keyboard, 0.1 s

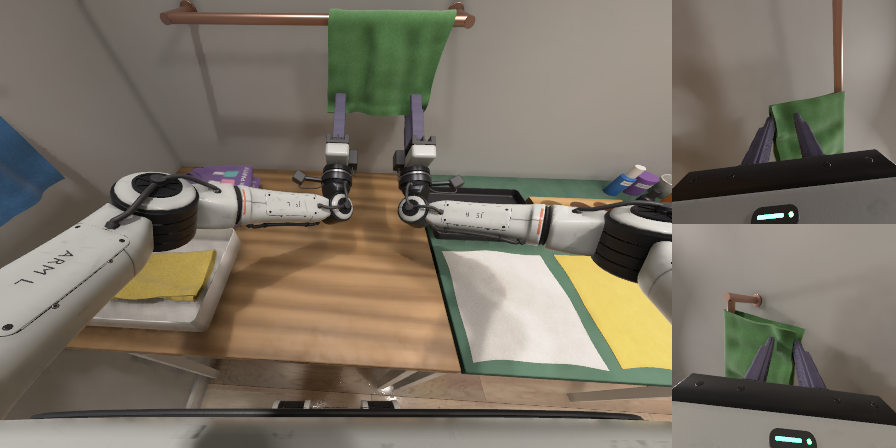R 182 234 558, 5 -45 89, 3 89 45, 36. L 11 237 569, 5 -46 89, -2 -89 -46, 37. Base. Head 0 50. Camera 1281, 0 77 64, 100 0 0

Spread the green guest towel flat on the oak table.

R> x6 L> x5
